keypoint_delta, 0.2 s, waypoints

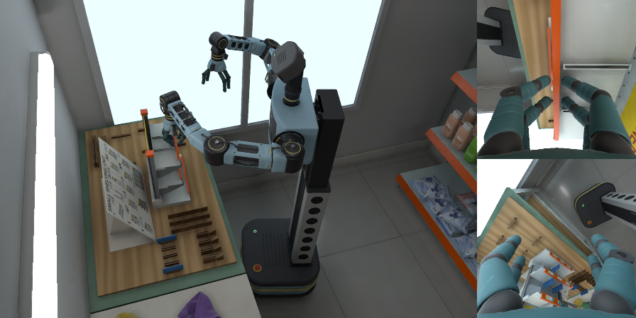R -82 1282 1693, -6 99 -12, 88 0 -48, 103, tips 18 -60 131, 19 59 131, -19 59 131, -19 -59 131. L -248 1334 1358, 0 100 0, -98 0 -22, 15, tips 18 15 130, 19 -16 131, -19 -16 130, -19 16 130. Base. Camera 1611, 2 73 68, 100 -2 0

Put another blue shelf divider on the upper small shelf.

R500500500504500498496500502t500500500i500500500m500501500r500500500 L500500500492500498508500502t500506501i500497499m500497500r500504500 B500500499
